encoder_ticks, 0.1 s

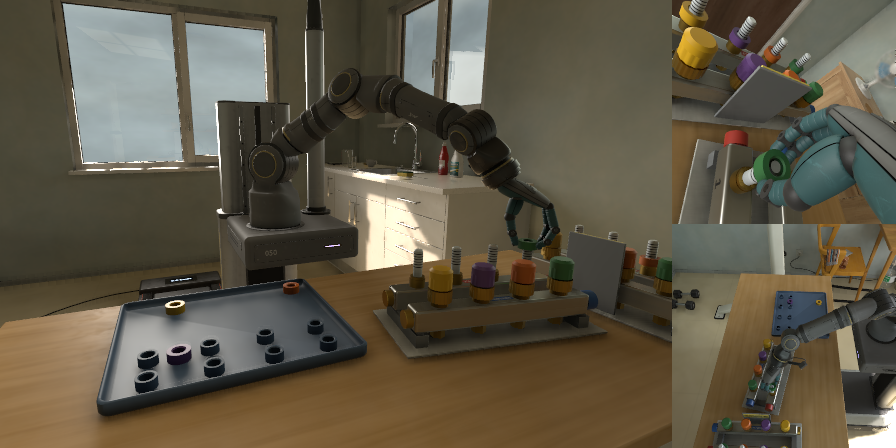R joints -49 46 -33 73 54 38 -49, 560 327 129, 0 0 -100, 70 72 0, 25, tips 13 20 104, 21 58 105, 5 58 105. Torso joints 573. Base. Camera 1049 -256 307, -90 39 -21, 40 92 0
1485,2575,1674,2874,2666,2486,1494,25,13,20,104,21,58,105,5,58,105,573,0,0,2048

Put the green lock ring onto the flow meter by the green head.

1491,2590,1686,2884,2688,2464,1469,10,14,34,101,20,51,103,5,51,103,573,0,0,2048
